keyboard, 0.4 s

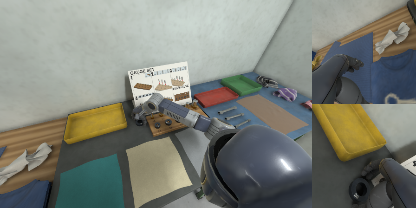R -101 578 492, 0 100 -1, -79 0 62, 65, tips 14 7 124, 24 87 125, 7 87 125, -10 40 66, -21 39 60. L -555 377 -52, 0 100 0, 72 0 -69, 96, tips 15 12 123, 21 -106 124, 4 -106 125, -13 -107 122, -28 -104 102. Base. Head -34 41. Camera 600, 0 66 75, 100 0 0

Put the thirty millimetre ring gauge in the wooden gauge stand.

R> f5 w1 x2 thumb 0 3 0 index 0 -3 0 middle 0 -2 0
